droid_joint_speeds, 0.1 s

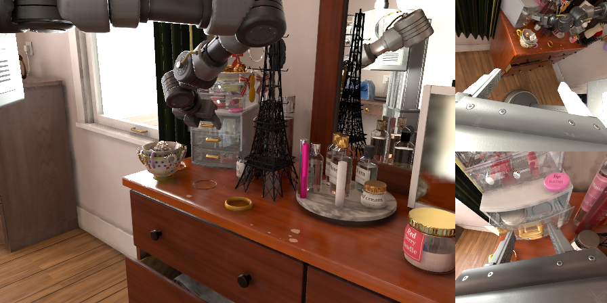R joints 85 81 -120 122 -11 -59 -62, 500 -525 952, 73 -34 -59, -42 -91 0, 62. L joints 84 33 -60 114 -66 18 -70, 464 30 1177, -9 -77 -63, -91 -19 36, 110. Torso joints 784. Camera -662 -531 1210, 96 -5 -28, -5 -100 0

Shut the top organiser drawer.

[0.03, -0.10, 0.08, -0.24, -0.16, 0.18, 0.12, 0.44, 0.00, 0.00, 0.00, 0.01, 0.00, 0.00, 0.01, 0.00, 0.000]
